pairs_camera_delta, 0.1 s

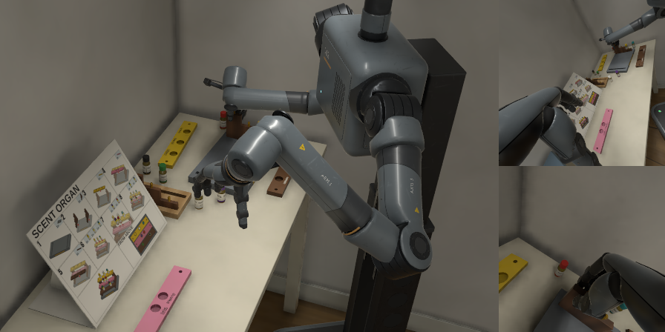R -58 -171 2248, -16 80 58, 33 -51 80, 6, tips 17 36 123, 25 58 125, 6 58 125, -13 57 121. L -44 77 1331, -5 80 59, 53 52 -66, 96, tips 17 13 122, 29 -106 123, 6 -107 125, -18 -107 121. Base. Camera 1308, 4 -80 -59

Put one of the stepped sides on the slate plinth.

R: position x=+3 y=+3 z=+1 rotation rx=+0.4 ry=-0.6 rz=+0.8 grip=-6 thumb thumb_x=+4 thumb_y=+29 thumb_z=-13 index index_x=-1 index_y=-17 index_z=-7 middle middle_x=+0 middle_y=-8 middle_z=-3 ring ring_x=+0 ring_y=-6 ring_z=-2 | L: position x=+0 y=+0 z=+0 | base forward=+0 left=+0 turn_left=+0.0
